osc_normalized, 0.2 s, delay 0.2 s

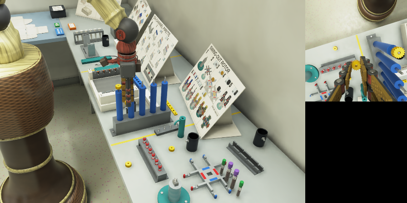R 462 -426 239, 0 0 -100, 24 97 0, 21. Base. Camera 206 -1293 886, 31 75 -59, 93 -36 3

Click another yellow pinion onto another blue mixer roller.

[0.088, 0.205, 0.063, 0.000, 0.000, 0.000, 1.00, 0.000, 0.000, 0.000]
